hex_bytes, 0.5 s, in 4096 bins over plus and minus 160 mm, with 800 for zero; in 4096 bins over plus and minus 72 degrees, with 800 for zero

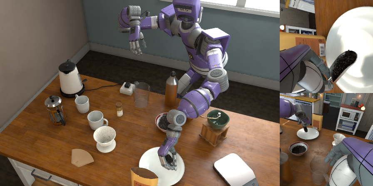R 10 820 1286, 39 91 -16, -37 0 -93, 60, tips 15 9 124, 21 84 126, 4 85 126, -12 84 122. L 143 1038 656, 42 77 -48, 89 -22 41, 5, tips 15 -37 124, 21 -56 125, 4 -58 126, -12 -52 121. Camera 1121, 0 67 74, 100 1 0

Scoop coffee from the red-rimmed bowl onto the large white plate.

80080080080080080060B80080080080080080080080080080080080082F72E78C73E628942FFF800800800800800800800800800800800800
